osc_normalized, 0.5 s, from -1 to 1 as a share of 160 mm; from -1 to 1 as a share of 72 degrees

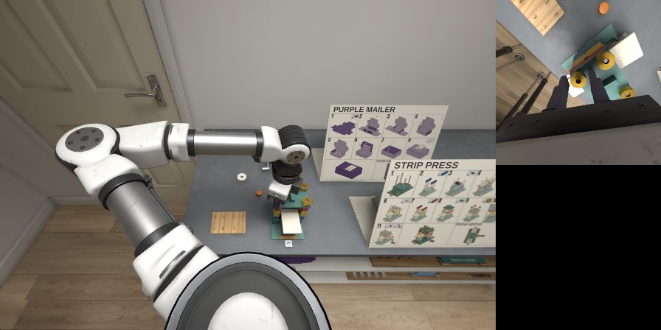R 545 -92 156, 0 0 -100, 90 -43 0, 35. Base. Head 0 50. Camera 247 0 671, 64 0 -77, 0 -100 0

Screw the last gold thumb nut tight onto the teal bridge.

[0.000, 0.000, 0.000, 0.000, 0.000, -0.003, 0.67, 0.000, 0.000, 0.000, 0.000, 0.000]
